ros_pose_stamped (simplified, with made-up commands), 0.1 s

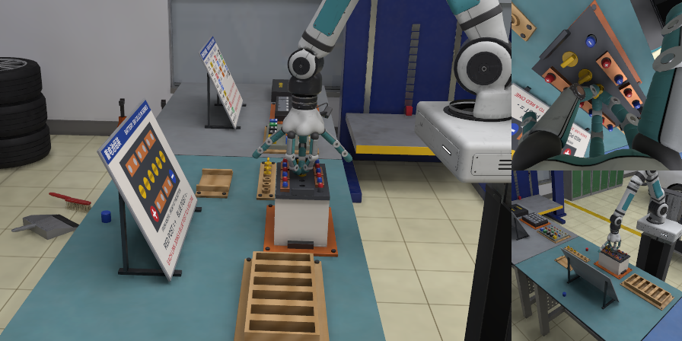R 416 -147 160, 0 0 -100, 11 99 0, 6, tips 0 -6 146, 113 -37 129, 5 10 145, -9 13 147, -113 -37 129. Base. Camera 587 1311 684, -4 -94 -34, -100 4 1
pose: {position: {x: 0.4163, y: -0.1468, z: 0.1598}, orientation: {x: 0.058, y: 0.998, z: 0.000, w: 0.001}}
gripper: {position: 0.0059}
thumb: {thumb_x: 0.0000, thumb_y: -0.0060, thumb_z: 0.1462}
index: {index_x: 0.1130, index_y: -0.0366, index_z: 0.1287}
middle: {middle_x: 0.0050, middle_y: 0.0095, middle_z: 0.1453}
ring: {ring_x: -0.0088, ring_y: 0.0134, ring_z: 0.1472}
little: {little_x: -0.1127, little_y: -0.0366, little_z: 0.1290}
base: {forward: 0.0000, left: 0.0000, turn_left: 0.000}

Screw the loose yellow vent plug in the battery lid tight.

pose: {position: {x: 0.4153, y: -0.1457, z: 0.1590}, orientation: {x: 0.276, y: 0.961, z: 0.000, w: 0.000}}
gripper: {position: 0.0000}
thumb: {thumb_x: 0.0000, thumb_y: 0.0103, thumb_z: 0.1356}
index: {index_x: 0.1127, index_y: -0.0365, index_z: 0.1290}
middle: {middle_x: -0.0006, middle_y: -0.0014, middle_z: 0.1380}
ring: {ring_x: -0.0017, ring_y: 0.0033, ring_z: 0.1411}
little: {little_x: -0.1130, little_y: -0.0364, little_z: 0.1291}
base: {forward: 0.0000, left: -0.0001, turn_left: 0.000}
